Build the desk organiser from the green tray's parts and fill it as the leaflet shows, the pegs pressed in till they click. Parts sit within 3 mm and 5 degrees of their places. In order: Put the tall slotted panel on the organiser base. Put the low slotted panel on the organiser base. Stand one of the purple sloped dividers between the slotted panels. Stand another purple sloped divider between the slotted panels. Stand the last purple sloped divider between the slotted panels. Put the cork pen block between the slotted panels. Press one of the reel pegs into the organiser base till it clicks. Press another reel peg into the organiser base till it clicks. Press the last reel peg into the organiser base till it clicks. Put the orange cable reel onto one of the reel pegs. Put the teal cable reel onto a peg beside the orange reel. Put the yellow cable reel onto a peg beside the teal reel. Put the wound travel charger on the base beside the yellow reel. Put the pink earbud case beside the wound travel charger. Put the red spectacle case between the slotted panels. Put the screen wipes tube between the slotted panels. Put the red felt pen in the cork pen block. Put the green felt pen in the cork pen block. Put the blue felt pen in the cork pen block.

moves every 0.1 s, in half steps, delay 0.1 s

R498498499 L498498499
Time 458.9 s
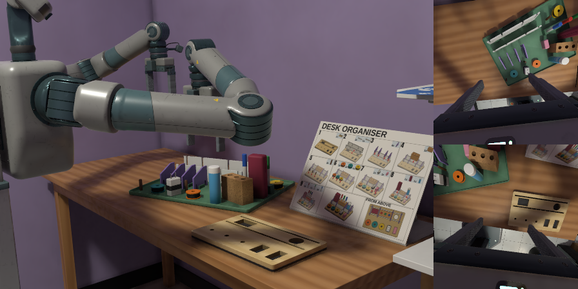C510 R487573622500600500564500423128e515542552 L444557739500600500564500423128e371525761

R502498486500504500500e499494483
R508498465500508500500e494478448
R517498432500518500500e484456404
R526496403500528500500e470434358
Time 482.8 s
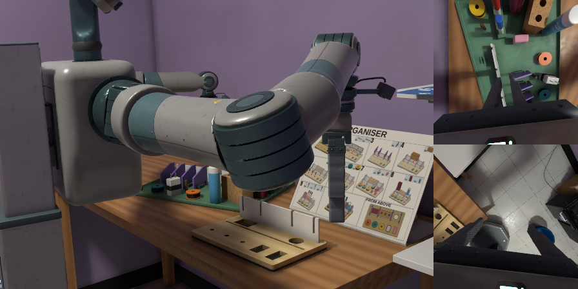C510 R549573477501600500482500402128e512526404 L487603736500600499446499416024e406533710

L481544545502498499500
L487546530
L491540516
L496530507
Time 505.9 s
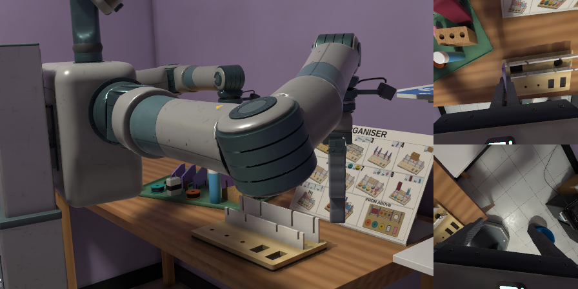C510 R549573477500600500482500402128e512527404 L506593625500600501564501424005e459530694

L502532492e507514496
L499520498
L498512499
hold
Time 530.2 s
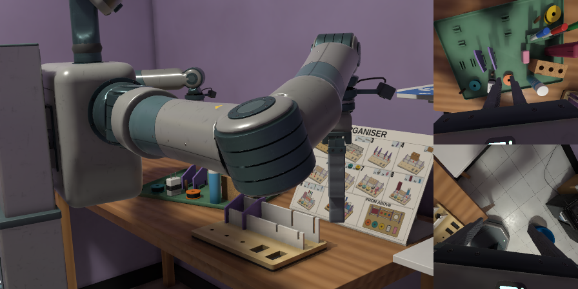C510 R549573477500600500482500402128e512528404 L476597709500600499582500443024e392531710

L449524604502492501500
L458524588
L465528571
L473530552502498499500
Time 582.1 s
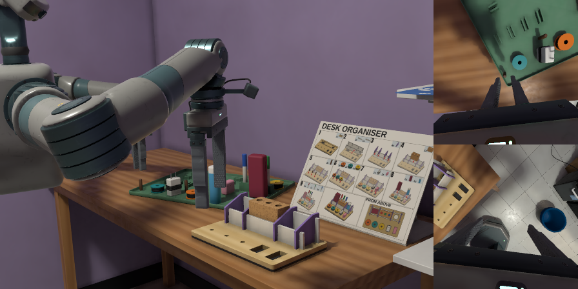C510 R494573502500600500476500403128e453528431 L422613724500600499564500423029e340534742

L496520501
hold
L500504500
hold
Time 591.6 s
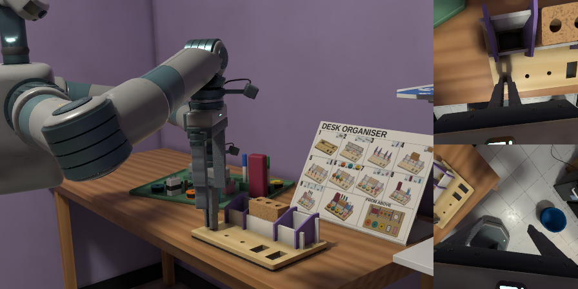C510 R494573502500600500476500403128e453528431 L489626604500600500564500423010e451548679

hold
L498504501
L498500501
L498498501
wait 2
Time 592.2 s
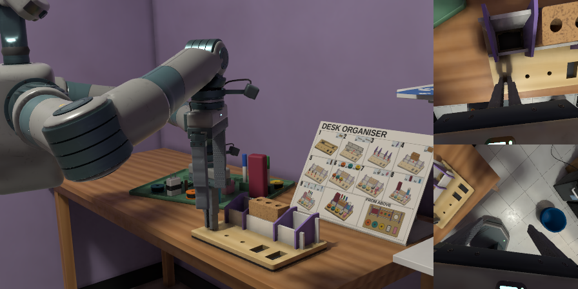C510 R494573502500600500476500403128e453528431 L489626604500600500564500423010e451548679

L498498501500500500514
hold
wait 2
L498494501
L497476503
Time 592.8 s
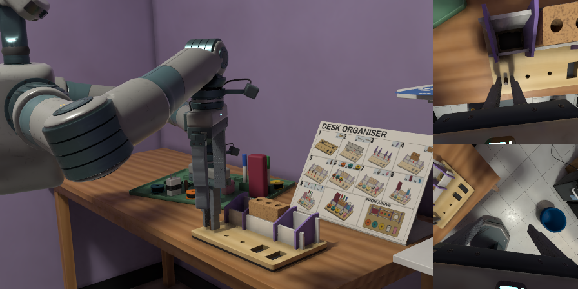C510 R494573502500600500476500403128e453528431 L489626604500600500564500423024e451548679

L498452508
L498424522
L499404541e490438535
L498394566e478432554
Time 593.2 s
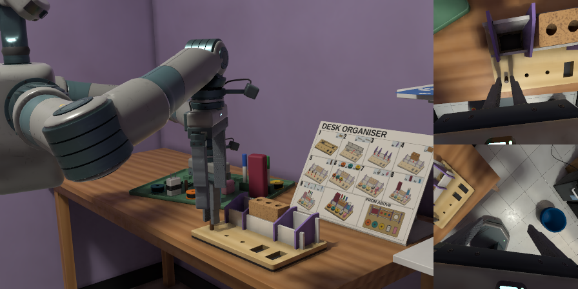C510 R494573502500600500476500403128e453528431 L489621605500600500564500423024e450545680

L498396589e469430566
L499406606
L499414618
L499424627
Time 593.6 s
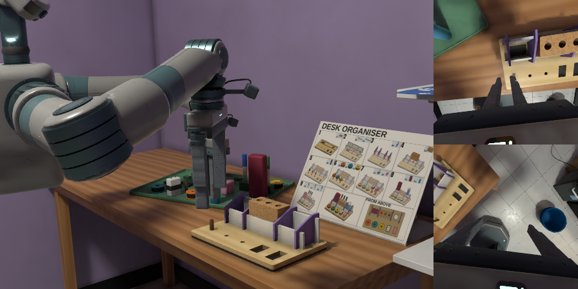C510 R494573502500600500476500403128e453528431 L490606616500600500564500423024e446535690

L499428629
L498434630
L497440626
L498448618
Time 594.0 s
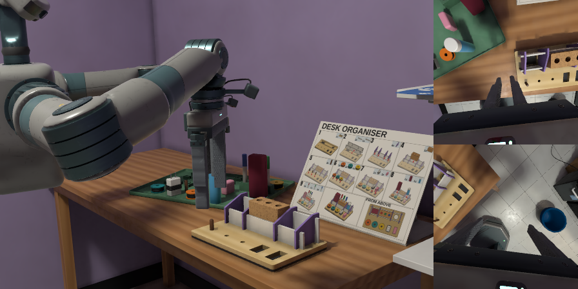C510 R494573502500600500476500403128e453528431 L490595636500600500564500423024e438529703

L498460603
L499472585e463482535
L498484566
L497492547
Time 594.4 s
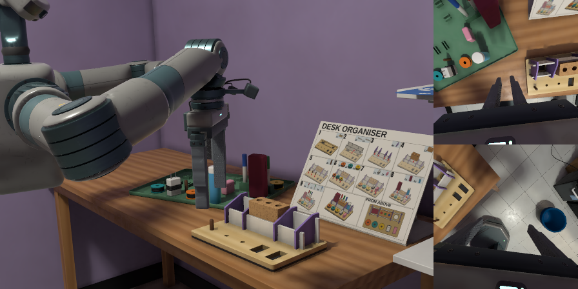C510 R494573502500600500476500403128e453528431 L491588652500600500564500423024e430525712

L497500532
L498508522
L498516514
L498520508
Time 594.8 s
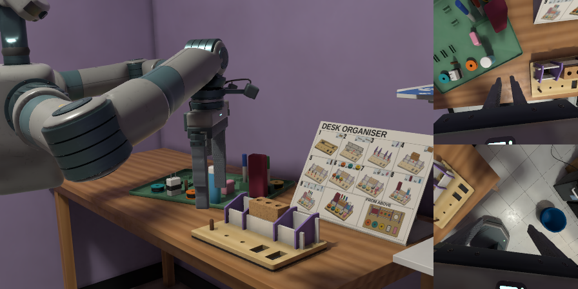C510 R494573502500600500476500403128e453528431 L491587658500600500564500423024e427525714

L497520503
L498514501
L498510501
hold
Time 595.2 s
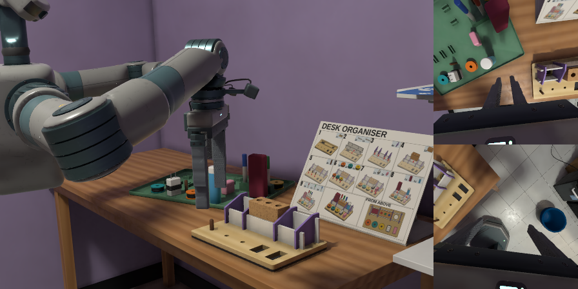C510 R494573502500600500476500403128e453528431 L491591659500600500564500423024e426526715

hold
hold
hold
B504498499
B514491495
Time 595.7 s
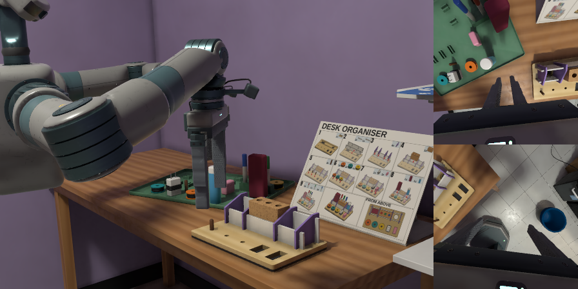C510 R494573502500600500476500403128e453528431 L491591659500600500564500423024e426527715

B527482490
B537475486
B539474485
B533478487
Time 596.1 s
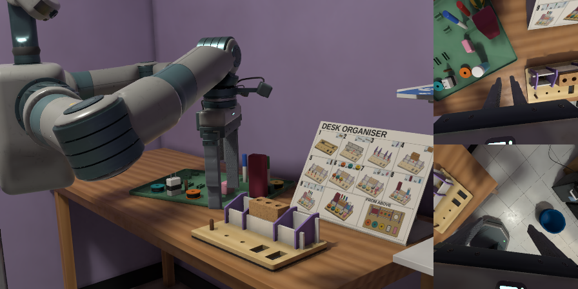C510 R503573498501600500474500403128e461528427 L504591655500600500562500422024e441527711

B520487492
hold
hold
hold
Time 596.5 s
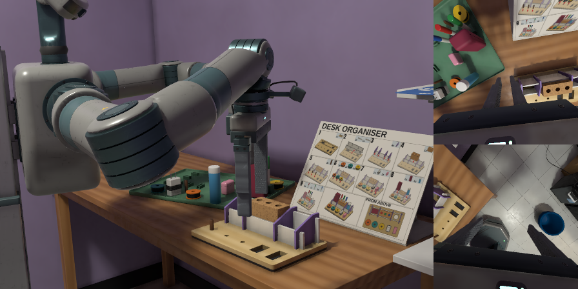C510 R513573492500600500472500404128e468528423 L518592649499600500560501420024e455527708

hold
hold
hold
hold
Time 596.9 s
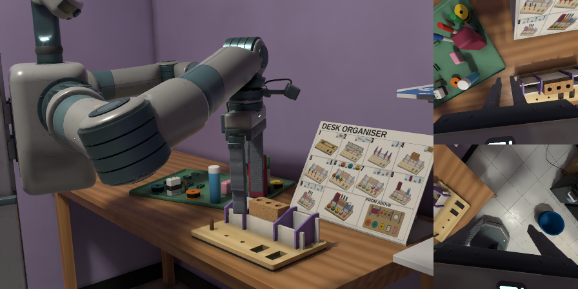C510 R512573492500600500472500404128e467528423 L517591649500600500560500420024e455527708

hold
hold
hold
hold
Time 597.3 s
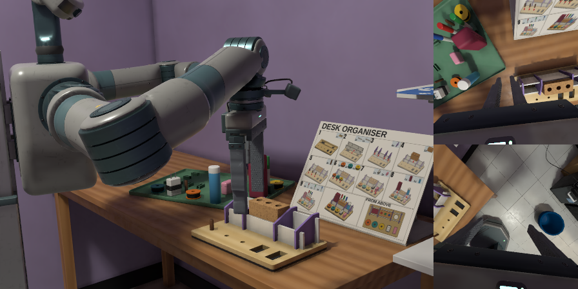C510 R512573492501600500472500404128e468528423 L517591649500600500560500420024e455527708

L495486503500500500506
L492474506
L488466513
L479468521
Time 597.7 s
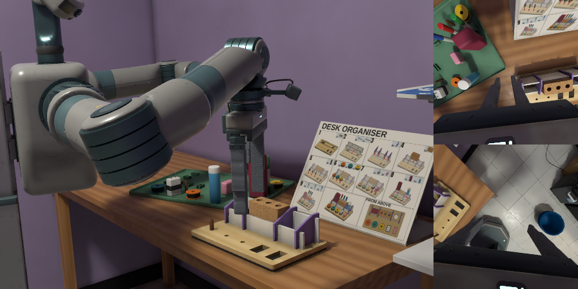C510 R512573492500600500472500404128e468528423 L516590650500600500560500420030e455526708

L466474540
L448482560500498500500
L431494582
L416506597
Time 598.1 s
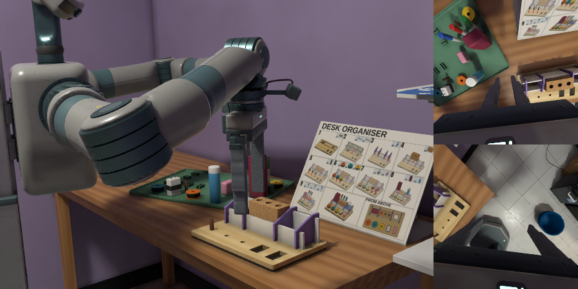C510 R512573492500600500472500404128e468528423 L513586654500600500560500420030e450524712

L410518605500498500500e391512575
L407526607500498500500
L407532607
L408536605500496500500
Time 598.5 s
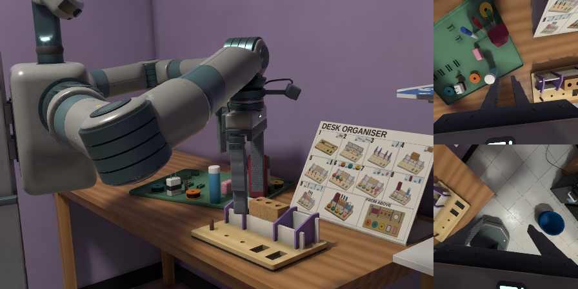C510 R512573492500600500472500404128e467528423 L500588670500600500561500421030e435526724

L409538607
L410542605
L410544605499498502500
L410546603e381516532
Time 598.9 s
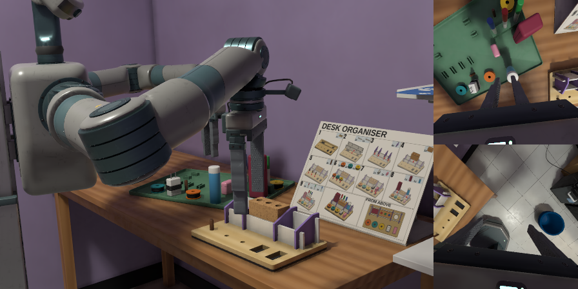C510 R512573492500600500472500404128e467528423 L487594686501600500563499422030e416530733

L413550600500496500500
L419550593
L426552583
L435552573502498501500
